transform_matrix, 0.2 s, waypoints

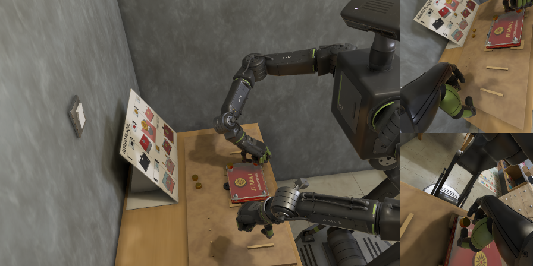R 386 -72 46, 1 2 -100, -98 21 -1, 16, tips 17 25 106, 17 69 108, 7 43 71, -10 41 61, -22 40 56. L 450 295 129, 0 -1 -100, -69 73 -1, 21, tips 17 -21 107, 17 -72 108, 6 -44 74, -10 -40 67, -22 -39 60. Base. Camera 550 970 992, 2 -80 -59, -99 6 -11
right matrix: -0.208 -0.978 0.010 0.386 -0.978 0.208 0.019 -0.072 -0.021 -0.005 -1.000 0.046; gripper: 0.016; thumb: 0.017 0.025 0.106; index: 0.017 0.069 0.108; middle: 0.007 0.043 0.071; ring: -0.010 0.041 0.061; little: -0.022 0.040 0.056
left matrix: -0.727 -0.686 0.001 0.450 -0.686 0.727 -0.015 0.295 0.010 -0.011 -1.000 0.129; gripper: 0.021; thumb: 0.017 -0.021 0.107; index: 0.017 -0.072 0.108; middle: 0.006 -0.044 0.074; ring: -0.010 -0.040 0.067; little: -0.022 -0.039 0.060
base: 0.000 0.000 0.000

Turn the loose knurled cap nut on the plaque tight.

right matrix: 0.269 -0.963 0.006 0.384 -0.963 -0.269 0.014 -0.072 -0.012 -0.010 -1.000 0.045; middle: 0.007 0.044 0.073; ring: -0.010 0.040 0.065; little: -0.022 0.040 0.058
left matrix: -0.727 -0.686 0.001 0.450 -0.686 0.727 -0.014 0.295 0.009 -0.011 -1.000 0.130; gripper: 0.022; little: -0.021 -0.039 0.060
